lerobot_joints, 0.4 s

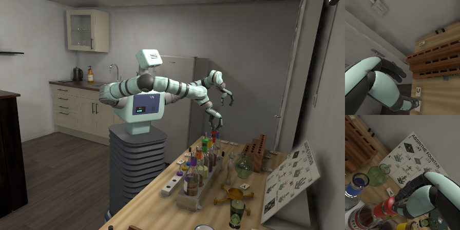R joints 121 12 -96 67 -106 61 -139, 513 190 1087, 1 0 -100, 86 50 1, 5, tips 13 30 103, 17 46 104, 3 49 104. L joints -31 100 61 124 132 -143 149, 326 478 1162, 0 0 -100, -37 -93 0, 44, tips 13 -11 105, 18 -68 105, 3 -68 106. Torso joints 267. Base. Camera 1314 -672 1448, -78 57 -25, 57 82 6
{"right_j1.pos": 121.1, "right_j2.pos": 12.0, "right_j3.pos": -95.5, "right_j4.pos": 66.7, "right_j5.pos": -106.2, "right_j6.pos": 60.5, "right_j7.pos": -139.4, "right_grip.pos": 6, "right_thumb_x.pos": 13.0, "right_thumb_y.pos": 30.1, "right_thumb_z.pos": 103.5, "right_index_x.pos": 17.4, "right_index_y.pos": 45.9, "right_index_z.pos": 103.7, "right_middle_x.pos": 3.3, "right_middle_y.pos": 49.0, "right_middle_z.pos": 104.1, "left_j1.pos": -30.7, "left_j2.pos": 100.2, "left_j3.pos": 60.8, "left_j4.pos": 123.7, "left_j5.pos": 131.5, "left_j6.pos": -142.6, "left_j7.pos": 149.3, "left_grip.pos": 55, "left_thumb_x.pos": 12.7, "left_thumb_y.pos": -10.9, "left_thumb_z.pos": 104.6, "left_index_x.pos": 17.6, "left_index_y.pos": -68.1, "left_index_z.pos": 105.4, "left_middle_x.pos": 3.4, "left_middle_y.pos": -67.7, "left_middle_z.pos": 105.8, "t1.pos": 267.4, "forward.pos": 0.0, "left.pos": 0.0, "turn_left.pos": 0.0}

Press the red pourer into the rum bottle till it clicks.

{"right_j1.pos": 119.5, "right_j2.pos": 10.6, "right_j3.pos": -96.2, "right_j4.pos": 65.0, "right_j5.pos": -106.5, "right_j6.pos": 59.7, "right_j7.pos": -139.7, "right_grip.pos": 11, "right_thumb_x.pos": 13.0, "right_thumb_y.pos": 29.1, "right_thumb_z.pos": 103.5, "right_index_x.pos": 17.4, "right_index_y.pos": 48.9, "right_index_z.pos": 104.7, "right_middle_x.pos": 3.3, "right_middle_y.pos": 50.9, "right_middle_z.pos": 104.6, "left_j1.pos": -30.3, "left_j2.pos": 100.6, "left_j3.pos": 60.1, "left_j4.pos": 123.0, "left_j5.pos": 130.8, "left_j6.pos": -141.6, "left_j7.pos": 148.4, "left_grip.pos": 56, "left_thumb_x.pos": 12.5, "left_thumb_y.pos": -10.7, "left_thumb_z.pos": 104.6, "left_index_x.pos": 17.6, "left_index_y.pos": -67.9, "left_index_z.pos": 105.3, "left_middle_x.pos": 3.4, "left_middle_y.pos": -67.8, "left_middle_z.pos": 105.8, "t1.pos": 266.5, "forward.pos": 0.1, "left.pos": -0.1, "turn_left.pos": 0.0}
